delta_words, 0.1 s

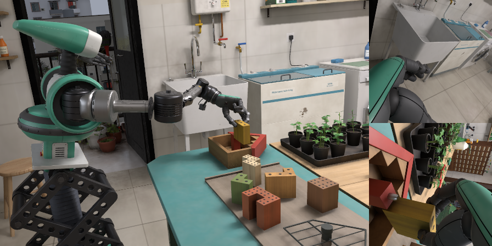R 187 394 1283, 23 63 -74, 95 1 30, 24, tips 16 27 124, 24 66 125, 6 66 125, -10 43 56, -22 41 51. L -429 149 1826, 89 45 -11, -9 -7 -99, 96, tips 15 12 123, 21 -106 124, 4 -106 125, -13 -107 122, -28 -104 102. Base. Camera 1324, -2 28 96, 100 8 0

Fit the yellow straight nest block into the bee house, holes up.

R left 1 down 9 away 3 close 15t502517495i499492498m499491497r500500500l500500500 L right 0 B500500500
